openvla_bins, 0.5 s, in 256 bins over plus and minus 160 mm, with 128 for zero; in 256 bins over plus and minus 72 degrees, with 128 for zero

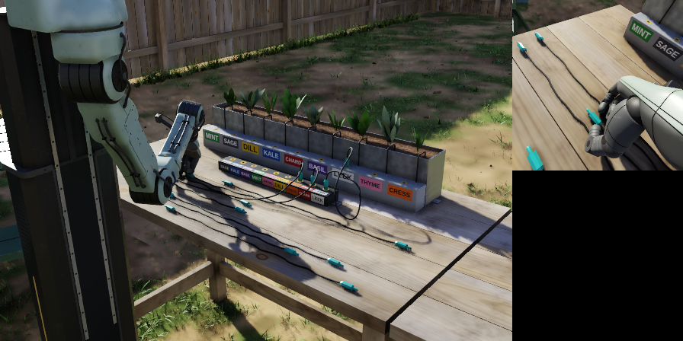R -279 20 1928, -39 91 13, 27 -2 96, 16, tips 22 31 129, 23 80 131, 8 53 89, -14 47 79. Base. Camera 760, -3 -92 -38

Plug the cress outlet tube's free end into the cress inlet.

127 130 129 128 127 128 15 128 132 128 129 122 128 128 128 128 128 128 127 128 128 128
